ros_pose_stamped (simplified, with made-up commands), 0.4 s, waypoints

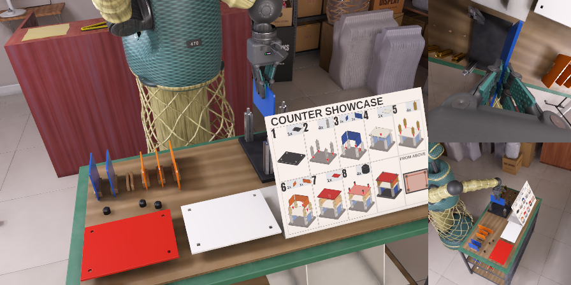R 654 40 1029, -2 0 -100, -16 -99 1, 3. Camera 1474 -425 1491, -78 29 -56, 39 92 -8
pose: {position: {x: 0.6544, y: 0.0403, z: 1.0293}, orientation: {x: 0.997, y: -0.079, z: -0.008, w: 0.003}}
gripper: {position: 0.0033}

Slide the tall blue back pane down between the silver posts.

pose: {position: {x: 0.6716, y: 0.1352, z: 1.0233}, orientation: {x: 0.997, y: -0.078, z: -0.006, w: 0.000}}
gripper: {position: 0.0000}
